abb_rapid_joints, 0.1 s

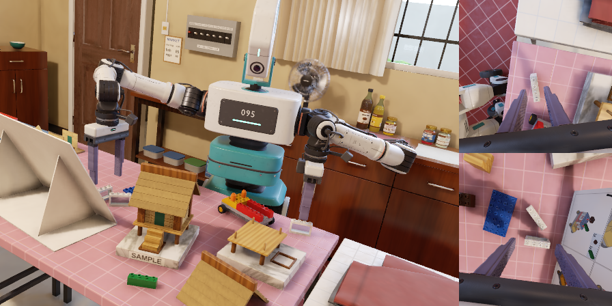R joints 120 59 -117 96 -75 88 -40, 465 -349 882, 0 1 -100, 95 -30 -1, 84. L joints 82 58 -68 120 94 -106 -24, 383 248 871, 0 0 -100, 100 7 0, 36. Torso joints 242. Base. Camera 1474 228 1371, -93 -19 -31, -24 96 13
T_ROB_R: MoveAbsJ [120.5,59.4,-117.2,96.4,-74.6,87.9,-39.5], vmax, fine, tool0;
T_ROB_R: g_MoveTo 84.4;
T_ROB_L: MoveAbsJ [81.8,57.8,-67.6,120.1,94.0,-105.6,-24.2], vmax, fine, tool0;
T_ROB_L: g_MoveTo 36.5;
Set_torso [241.9];
Set_base [0.0,0.0,0.0];

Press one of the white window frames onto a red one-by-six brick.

T_ROB_R: MoveAbsJ [119.2,59.8,-117.6,96.0,-75.9,86.7,-40.5], vmax, fine, tool0;
